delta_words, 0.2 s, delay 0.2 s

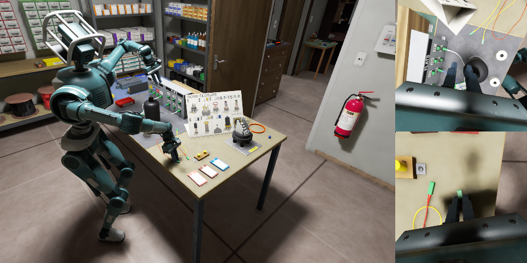R -97 869 1019, 28 94 -17, -53 1 -85, 8. L -242 554 1431, 33 94 1, -68 25 -69, 20. Base. Camera 884, 2 55 84, 100 -3 0

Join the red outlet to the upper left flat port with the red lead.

R left 6 up 15 near 5 close 8 L right 9 down 12 near 17 tipnear 1 cw 1 B500500500
